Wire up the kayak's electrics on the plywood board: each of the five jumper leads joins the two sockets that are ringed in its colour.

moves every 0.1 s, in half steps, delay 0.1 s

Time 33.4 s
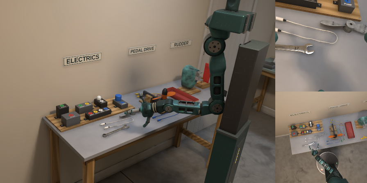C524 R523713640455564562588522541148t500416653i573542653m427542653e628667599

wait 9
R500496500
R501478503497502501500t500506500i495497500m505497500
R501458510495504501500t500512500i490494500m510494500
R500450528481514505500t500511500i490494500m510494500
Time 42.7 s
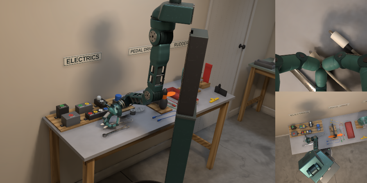C524 R475740640460584465563554556006t500489635i510506635m490506635e542669623

R500476500i494497496m506497496
R500478500t500503498i493496495m507496495
R500486500t500504499i492496495m508496495
R500496500t500504498i492495494m508495494
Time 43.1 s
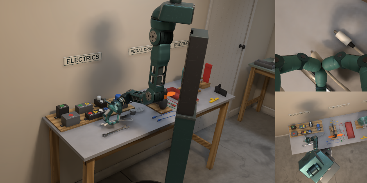C524 R476735640460584465563554556004t500491633i509505636m490506635e544669621

Ri491495494m509495494
Rt500503499i490494493m510494493
R500496500i489494492m511494492
R499474502504498500500t500502500i491495494m509495494
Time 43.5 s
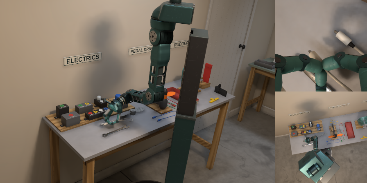C524 R475735640460584464563554555002t500494633i509505636m491505636e544669620

R498448503509494496500i492495494m508495494
R494426515518494485500t500501500i492496495m508496495
R490418529524498475500m507496495
R483426544524508468500i493496495
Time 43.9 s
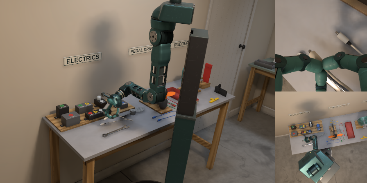C524 R475721644469592474566540563002t500494633i509505637m491505637e545669619

R479440555522520462500t500501500m507496495
R478454561520532463500
R479464562516542465500
R479470562514548469500
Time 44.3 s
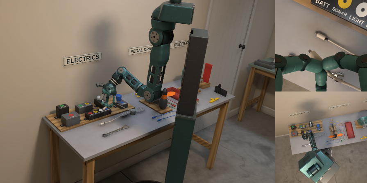C524 R471710657493599493586510550002t500494634i509505637m491505637e538669626

R480476560512550472500i493496495
R481484559509554477500
R480490560509556480500
R480506560507556481500
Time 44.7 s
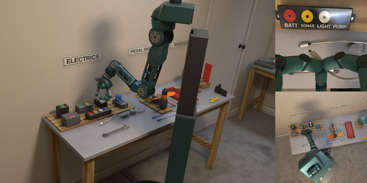C524 R468707669508600499598493518002t500494634i509505637m491505637e531668632

R482522557504552481500
R488538540501542482500
R492546521499530483500
R496542507499516490500
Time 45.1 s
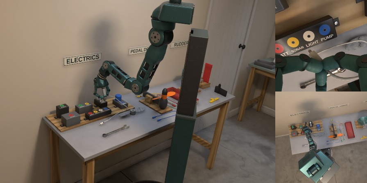C524 R465712679521598496596478484002t500494634i509505637m491505637e522665638

R500532500500506496500
R501516498
hold
R500500500
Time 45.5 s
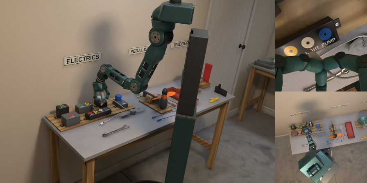C524 R464718679525597494594475479002t500494634i509505637m491505637e519664640

hold
R500504500t500502499i492495494m508495494
R497520505501500498500t500504498i489494492m511494492
R495536509499500497500i489493491
R497532505m511493491
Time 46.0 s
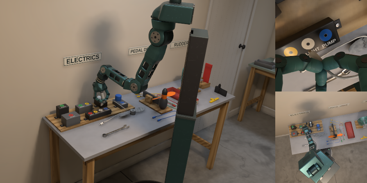C524 R464720680525597494594474479001t500494634i509505637m491505637e519664640

R502522497i490494492m510494492
R505514491t500502499i491495493m509495493
R505510491
R502508492
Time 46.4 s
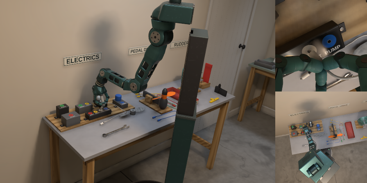C524 R464725680526596494594473479001t500494634i509505637m491505637e519664640

R501508494
R499508497
R496510500
R492506502501500505500i490494493m510494493
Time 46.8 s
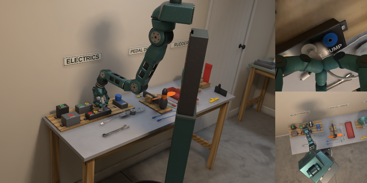C524 R465727678526596494594474479001t500494633i509505637m491505637e520664639

R489504503503500511500t500503499i489494492m511494492
R487504502504500514500t500504498i488493491m512493491
R486502504504500514500
R486504504504500514500
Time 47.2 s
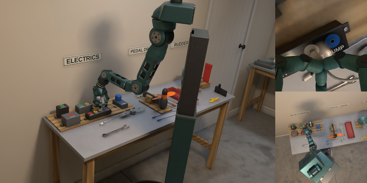C524 R463726679519598496596480479001t500494633i509505637m491505637e522665638

R487504502502500515500
R489504503502500515500
R491504504504500514500
R492504502504500514500
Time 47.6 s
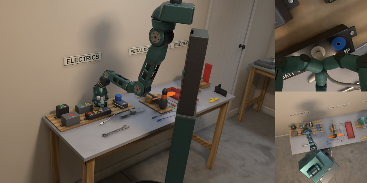C524 R461726679509600498597491479002t500494634i509505637m490506637e525666636

R492504502504500514500
R495504501501500510500
hold
hold
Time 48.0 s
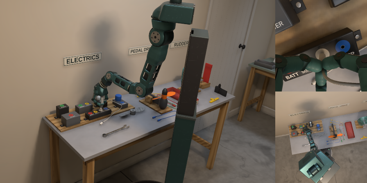C524 R459726680500600500598500479002t500493635i509505637m490505637e528667634

R497508501t500506495i486492489m514492489
R497510501t500507495i485491488m515491488
R500514500
R500518500t500508494i484491487
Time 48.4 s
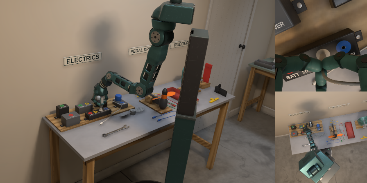C524 R459726680499600500598501479002t500493635i509505637m490506637e528667634

R501522498
R501526498
R500524500
R500526500
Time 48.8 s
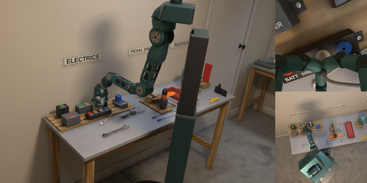C524 R459727680499600500598501479002t500493634i509505637m490506637e528667634

hold
R498526499
hold
hold
R500514500t500506496i486492490m514492490
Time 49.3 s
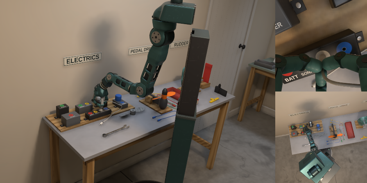C524 R459727680499600501598501479003t500493634i509505636m490506636e528667634

R500504500500500500500t500498499i495497495m505497495
R500502500t500490502i505503499m496502499
Rt500487503i508505500m492505500
Rt500489503i509505501m491505501
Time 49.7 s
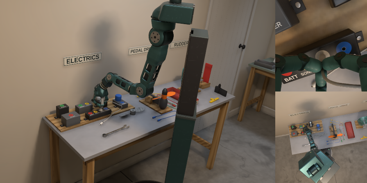C524 R459728680499600501598501479008t500487635i511506635m489506635e528667634

R500496500
R500484500i502501501m498501501
R500470500
R501452498
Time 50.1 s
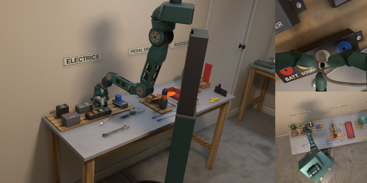C524 R459725680499600501598502479025t500479637i518510637m482511637e529667634

R506438494500496500500
R517444480501480503500
R529460466500462504500
R535488460495450504500
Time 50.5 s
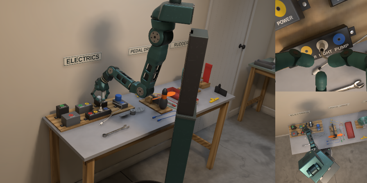C524 R462714677497600501599503488025t500479637i518510637m482510637e532668632

R531512463492444505500
R527524467489442510500
R524528468486442515500
R523530469485446521500
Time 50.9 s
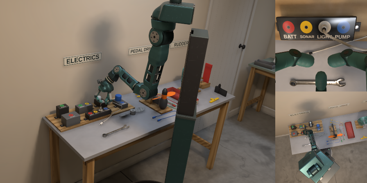C524 R468716669492599493595510529025t500479637i518510637m482510637e535668630

R522534471484452528500
R520540470481458535500
R513546470478466541500
R504546474480478537500
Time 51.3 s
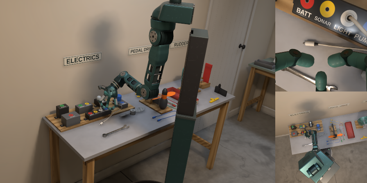C524 R472722662478595478578531554025t500479637i518510637m482510637e536669631

R494542478484488530500
R491536483492494518500
R489526487496498507500
R492514493499500502500
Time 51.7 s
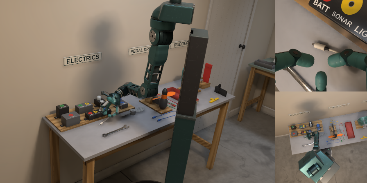C524 R471731657460584464562554557025t500479637i518510637m482510637e535668634

hold
hold
hold
R487522487
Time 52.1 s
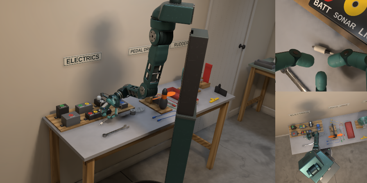C524 R470733656460584463562554557025t500479637i518510637m482510637e535668635

R475540476498502499500
R477540480
R488530488
R495520497
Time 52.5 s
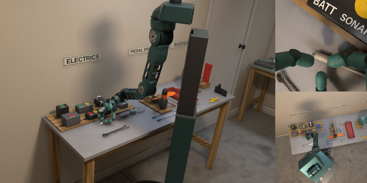C524 R466740652460584463562555556024t500479637i517510637m482510637e533667637

R498514499
hold
R500502500t500504500i497498500m503498500
R500506500t500506500i495497500m505497500
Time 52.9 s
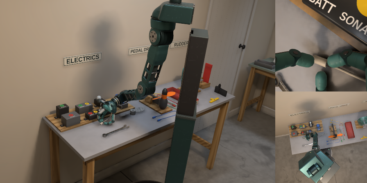C524 R466742652460584463562555556024t500479637i517510637m482510637e531667638

R500510500t500506500
R500508500t500505500i495497500m505497500
Rt500504500i495497500m505497500
Rt500499500m502499500
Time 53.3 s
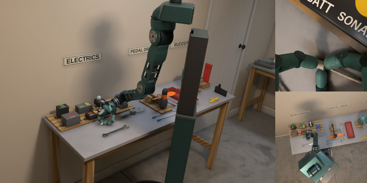C524 R466743652460584463562555556012t500486637i512507637m487507637e531667639

Rt500502498i495497496m505497496
Rt500504498i494497495m506496495
Rt500505498i494496495m507496495
Rt500504498i493496495m508496495
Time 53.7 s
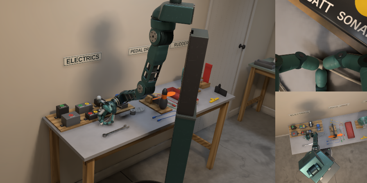C524 R466743652460584463562555556009t500488635i511506637m488507637e531667639

R501502498m508495494
R501488498t500502499i492495494m509495494
R498474499t500502499m508495494
R498470499t500503500i492495494m508495494
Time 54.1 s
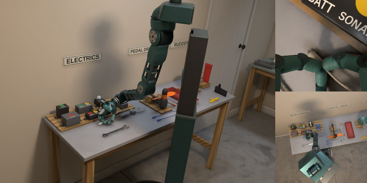C524 R466742652460584463562554556003t500492633i509505636m490506636e531667638

R501474498i491495493m509495493
R503476499t500503500i490494493m510494493
R500478500t500503499i489494492m511494492
R499486502t500504498i488493491m512493491
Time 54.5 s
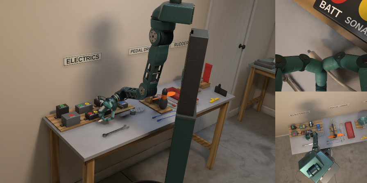C524 R466735652460584463562554556001t500494633i509505637m491505636e534668634

R500496500i487493490m513493490
Rt500505497i486492489m513492489
Ri486492488m514492489
Rt500506496i485491487m515491488
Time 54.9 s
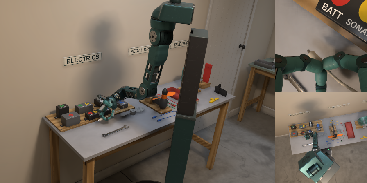C524 R466735652460584463562555556001t500494633i509505637m491505637e534668634

Ri484491487m516491487
Rt500507495i484490486m516491486
Ri483490485m517490485
Rt500508494i482490484
Rm518490484
hold
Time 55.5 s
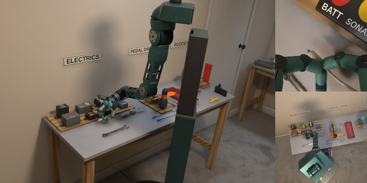C524 R466735652460584463562555556001t500495633i509505637m491505637e534668634

hold
hold
hold
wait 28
R500482500509494508500t500507496i483490486m516491486
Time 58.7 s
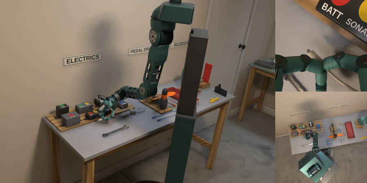C524 R466735652460584463562555556001t500495633i509505637m491505637e534668634

R500462500519486516500t500505497i485492488m514492488
R502452501532480524500t500504498i487493490m513493490
R501452503544474528500t500503498i488493491m511493491
R500454504550472530500t500503499i489494492m510494492
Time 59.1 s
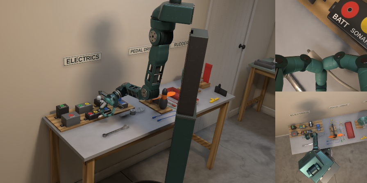C524 R466726653451584476545548576001t500495634i509505638m491505637e539669628

R499456509553472529500t500502499i490494492
R499458513555474528500i490494493m509495493
R498462520555474525500t500502499i491495493
R496468523557474522500
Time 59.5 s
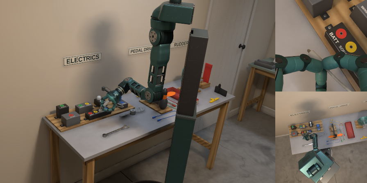C524 R465717656438578495523524595001t500494634i509505638m491505637e542669622

R496470526558474520500
R496474530557472518500m508495494
R495476532556470515500t500501500
R494478534557470513500i491495494
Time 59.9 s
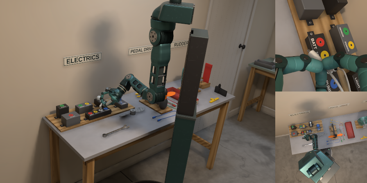C524 R464711662426566512501483599001t500494634i509505638m491505638e545669619

R495480536557468510500
R495482536557464506500
R495482539555462505500t500502499
R494484541555462502500
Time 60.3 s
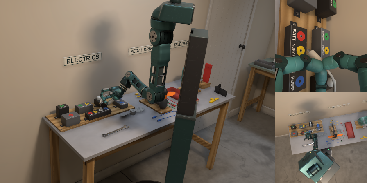C524 R463706670418554518480444580001t500494634i509505638m491505638e544669619

R494486541552460498500
R493486540550456495500
R492486542548454494500
R492486542545454492500
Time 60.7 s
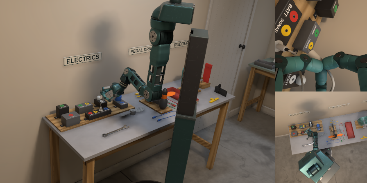C524 R461703680413549509457418539001t500494634i509505638m491505638e539669627

R493488543544452489500
R492490544540450484500
R491490546537448480500
R489490547533446475500
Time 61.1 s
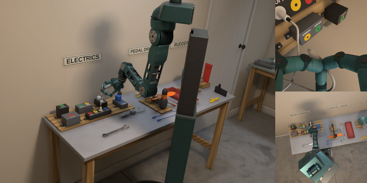C524 R460701689419558493442419495001t500494634i509505638m491505638e532667638

R489494547528446472500
R488498548521448468500
R488502548516448465500
R489510547514448462500
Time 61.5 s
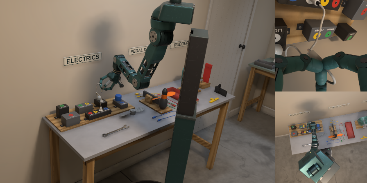C524 R458701698437574478436434461001t500494634i509505638m491505638e523662650

R489520542514448462500
R490532533516446465500
R491542523520446470500
R495544513519454479500
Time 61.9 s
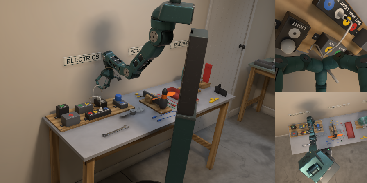C524 R457706706471590468443456430001t500494634i509505638m491505638e508651662

R497540505517464487500
R499536502510478494500
R500530500
R500518500
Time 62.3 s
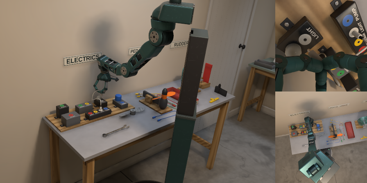C524 R456715707486595471458468415001t500494634i509505638m491505638e503649662

hold
hold
hold
hold
R508522502493500503500i490494493m510494493
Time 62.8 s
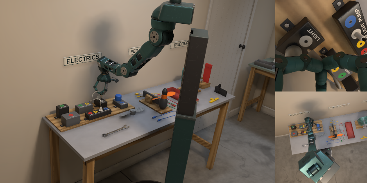C524 R456716707485595472458468415001t500494634i509505638m491505638e503649662

R512540507487500506500t500505497i488493490m512493490
R506534506491500504500
R495520501i487493490m513493490
R490512497500500500500i487492489
